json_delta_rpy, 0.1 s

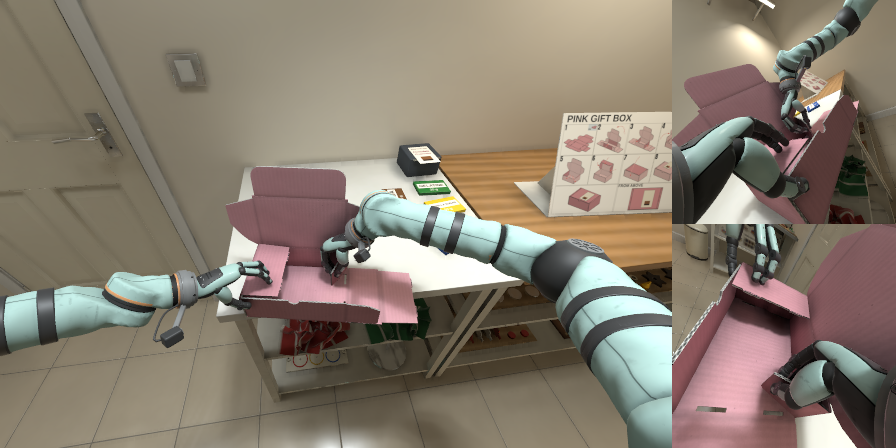R 504 -69 901, -23 1 -97, 62 77 -13, 0, tips 14 35 102, 17 44 103, 2 44 102. L 449 98 938, 6 -53 -84, -57 68 -47, 48, tips 13 -10 104, 18 -71 106, 3 -71 105. Base. Head -8 38. Camera 122 -11 1411, 73 -11 -68, -14 -99 1

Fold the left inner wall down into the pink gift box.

{"left": {"position": {"x": 0.1, "y": -0.1, "z": -2.2}, "rotation": {"roll": 2.7, "pitch": 2.4, "yaw": -0.8}, "grip": 0.55, "thumb": {"thumb_x": 0.0, "thumb_y": -5.5, "thumb_z": -0.5}, "index": {"index_x": -0.4, "index_y": 1.9, "index_z": 0.0}, "middle": {"middle_x": -0.1, "middle_y": 1.4, "middle_z": 0.3}}}
